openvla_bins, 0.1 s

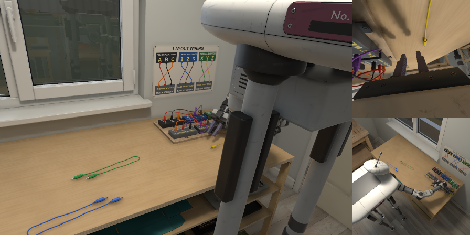R 184 78 1213, -55 82 -16, 70 35 -62, 26. Base. Camera 616, 7 -91 -41

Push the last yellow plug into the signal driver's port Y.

130 138 122 128 128 128 60 128 128 128
